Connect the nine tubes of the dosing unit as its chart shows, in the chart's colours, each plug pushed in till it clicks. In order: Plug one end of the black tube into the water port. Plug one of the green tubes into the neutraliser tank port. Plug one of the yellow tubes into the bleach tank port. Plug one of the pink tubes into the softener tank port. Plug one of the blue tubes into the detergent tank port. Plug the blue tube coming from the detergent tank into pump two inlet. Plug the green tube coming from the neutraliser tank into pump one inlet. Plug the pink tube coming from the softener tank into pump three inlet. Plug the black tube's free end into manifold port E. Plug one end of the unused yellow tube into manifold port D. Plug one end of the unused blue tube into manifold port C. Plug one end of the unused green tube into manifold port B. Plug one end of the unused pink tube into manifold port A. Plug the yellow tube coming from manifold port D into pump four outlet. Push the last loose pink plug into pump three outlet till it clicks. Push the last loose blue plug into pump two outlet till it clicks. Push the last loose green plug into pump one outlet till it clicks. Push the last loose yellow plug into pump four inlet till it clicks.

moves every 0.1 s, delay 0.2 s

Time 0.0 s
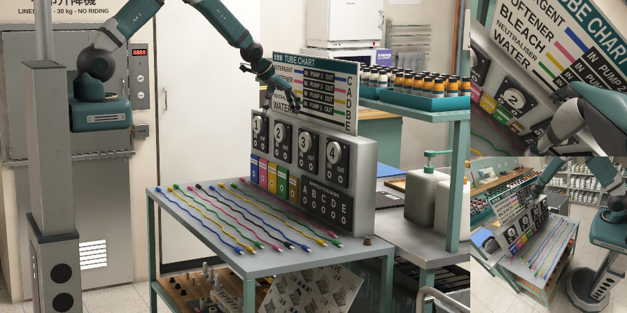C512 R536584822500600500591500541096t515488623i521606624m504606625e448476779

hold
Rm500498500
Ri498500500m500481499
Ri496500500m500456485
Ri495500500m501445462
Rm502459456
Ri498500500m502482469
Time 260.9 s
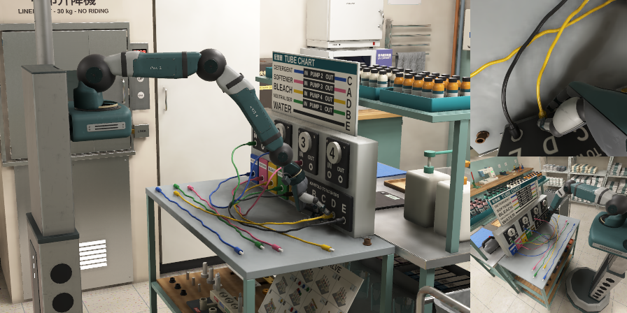C512 R569656761584543468477583550001t517536624i516560626m507545562e480539762

R500500500t500508497i501491497
R499500500t500499500i500501500
R497500499500500500500t500497500i500503500
R494500497t500496500i500505500
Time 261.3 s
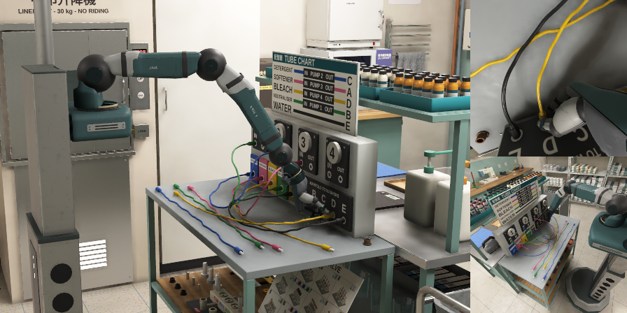C512 R569656761585543468477584550003t516535624i516560626m507545562e480538762

R491501495t500495500i500505499m500499505
R492501496t499496500i499503499m500499504
R494501497500500499500i499500500m500499508
R496500498m500500505
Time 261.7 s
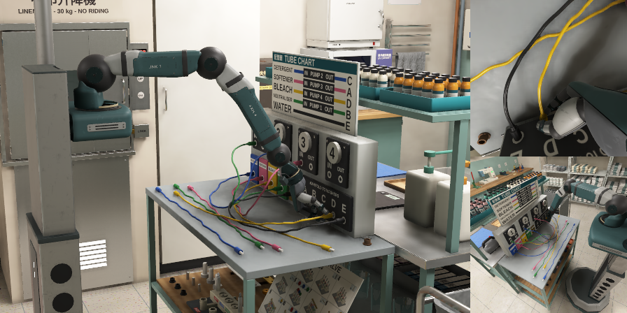C512 R567657760584543468477584550010t516530624i516566625m507544565e480537762

R498500499m500500503
Rm500500502
Rm500500502
Rt500505500i501493500m500500504
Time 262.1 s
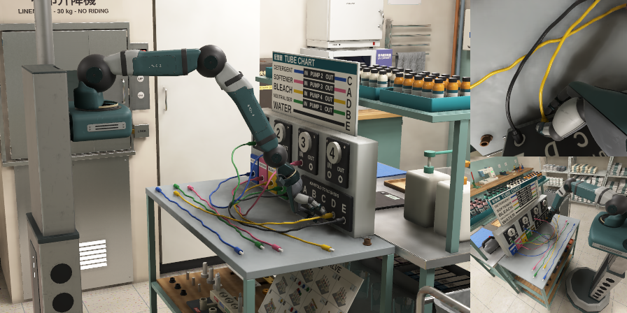C512 R565657759585542467478584550011t515528624i515565626m507543571e480536761

R500501500
R500502500i501493500
Rt500504500i501493500
Rt500504500i501493500
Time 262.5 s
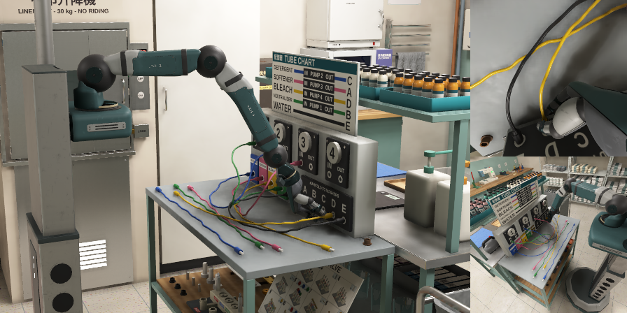C512 R565657759585542467478584550003t515533624i516559626m507544574e480537761

Rt500504500i501493499
Rt500504499i501492498
Rt501517494i503480492m500500497
Rt503529488i506469485
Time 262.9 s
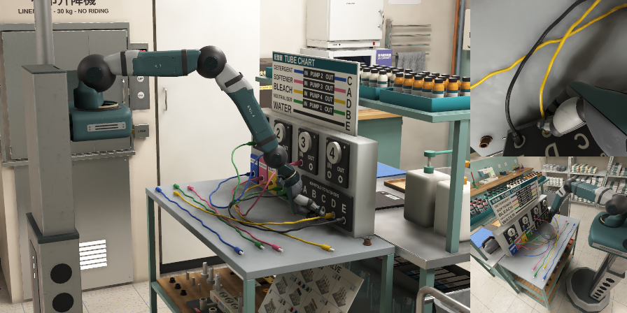C512 R565657759585542467478584550000t516535625i517555627m507544574e480537761

Rt503533484i506465480m500500497
Rt503533484m500500497
R501500500t503530486i506468483m500500497
Rt502523491i504475489m500500497
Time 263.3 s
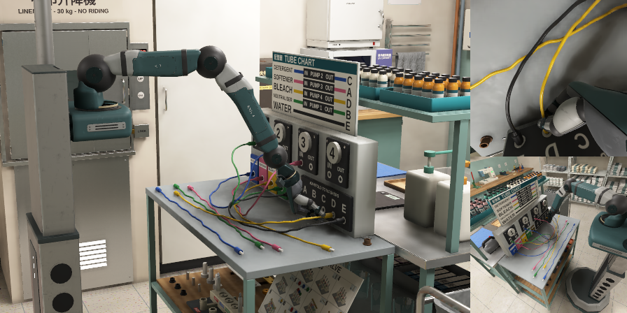C512 R565657759585542467478584550000t516536624i517553626m507544570e480537761

Rt502519493i504479491m500500497
Rt502523491i504475488m500500497
Rt503529488i506470485m500500497
R502500501t504532485i507467482m500500497
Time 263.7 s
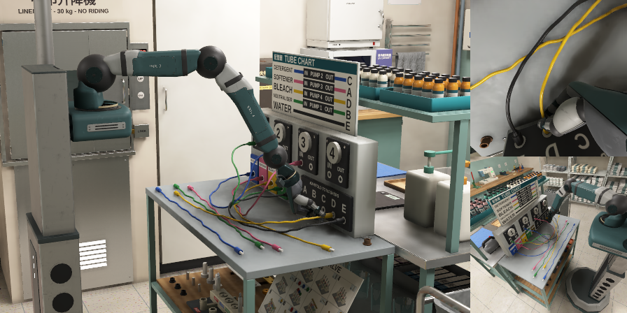C512 R565657759585542467478584550000t515536624i517553626m507544566e480537761

R504500502t504534483i507464479
R506500503t505536482i508463478m500501498
R508499504500499500500
R511498505
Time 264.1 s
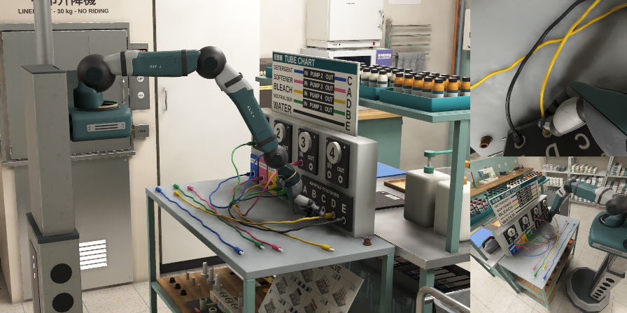C512 R566658759585542467477584550000t516537624i517552626m507544563e480537761

R513497505
R515497506
R516497507
R517496507
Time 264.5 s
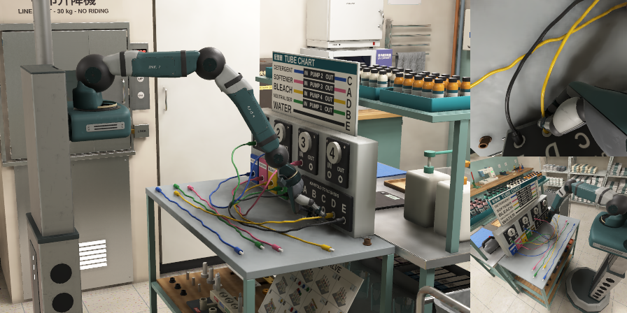C512 R566657759584543467477583550000t516537624i517553626m507545563e480538762

R517496506
R517496506
R517495506499498498500
hold
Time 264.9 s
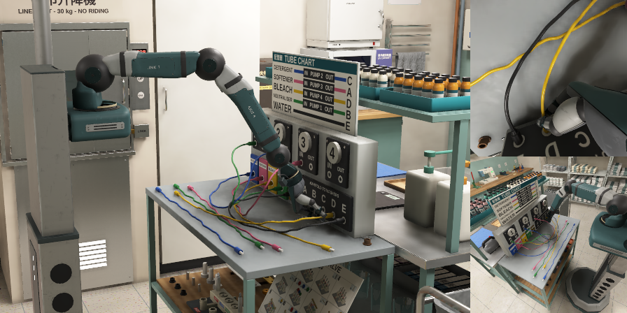C512 R567657760584544467476583550000t518537624i517553626m507545563e480539762

hold
hold
R518496507
hold
R519495507
